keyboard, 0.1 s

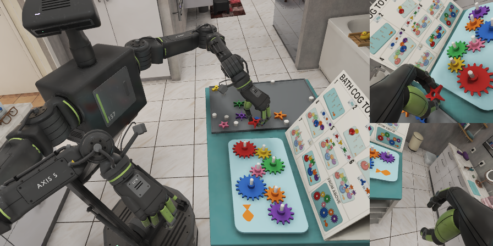R -133 556 335, -1 100 0, 82 1 -58, 45, tips 15 17 124, 24 76 125, 7 77 125, -10 40 66, -22 39 59. L 182 657 751, 0 100 1, -80 -1 59, 17, tips 16 -30 124, 24 -62 125, 6 -61 125, -9 -40 57, -21 -40 52. Base. Camera 738, -8 64 76, 99 12 0

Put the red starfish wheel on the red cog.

L> a5 r2 s17 e2 x15 ring -1 -1 -1
